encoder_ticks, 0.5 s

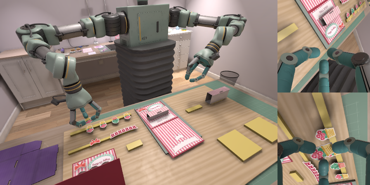R joints 79 87 -94 111 -118 83 54, 364 -479 68, 7 7 -99, -60 80 1, 30, tips 0 -23 132, 21 12 133, -19 11 132. L joints 80 42 -89 116 -95 55 -42, 428 13 155, -4 -70 -71, -4 -71 70, 16, tips 0 16 146, 14 -8 147, -14 -8 147. Torso joints 383. Base. Camera 850 -472 459, -76 37 -53, 47 88 -6
2948,3039,973,3313,702,2995,2657,30,0,-23,132,21,12,133,-19,11,132,2957,2525,1040,3363,971,2669,1570,16,0,16,146,14,-8,147,-14,-8,147,383,0,0,2048

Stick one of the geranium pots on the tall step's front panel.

3009,2967,930,3495,766,2834,2651,28,0,-22,132,19,11,131,-19,10,131,2958,2524,1040,3363,971,2670,1571,16,0,16,146,14,-8,147,-14,-7,147,382,0,0,2048
